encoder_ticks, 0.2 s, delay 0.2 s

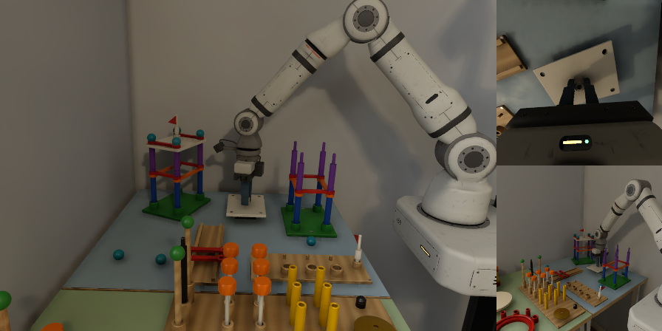R joints 12 37 103 0 40 1, 587 -112 36, 0 1 -100, -23 -97 -1, 18. Torso joints 404. Camera 585 856 433, 0 -96 -29, -100 -1 4
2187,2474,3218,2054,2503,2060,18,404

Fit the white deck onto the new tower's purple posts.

2186,2383,3196,2053,2615,2061,0,404
